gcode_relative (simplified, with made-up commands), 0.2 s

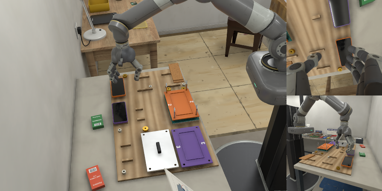R 723 -127 116, 1 0 -100, 99 -13 1, 79, tips 0 -53 176, 30 50 178, 0 50 178, -30 50 178. Base. Camera 560 1025 966, 6 -76 -65, -100 -2 -7

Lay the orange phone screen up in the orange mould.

G91 G1 X18.7 Y-10.0 Z-7.6 A-0.1 B-0.1 C5.4 S80.4
